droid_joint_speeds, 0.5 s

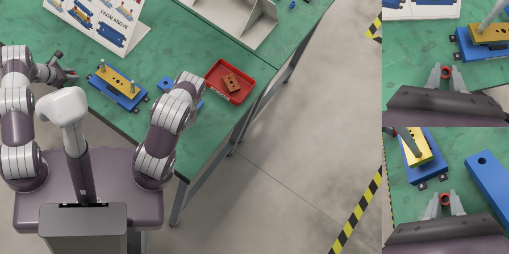R joints 27 32 75 72 116 42 1, 422 -222 23, 55 40 -73, 59 -81 1, 25. L joints 6 69 18 76 100 40 23, 568 100 25, 39 -59 -70, -84 -54 0, 25. Torso joints 828. Base. Camera -513 -110 1802, 43 -12 -89, -5 -99 11

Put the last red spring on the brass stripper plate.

[-0.08, -0.42, -0.18, 0.42, -0.27, -0.06, 0.25, 1.00, -0.10, -0.46, 0.06, 0.36, 0.06, -0.03, 0.04, 0.84, 0.000, 0.000, 0.000, 0.000]
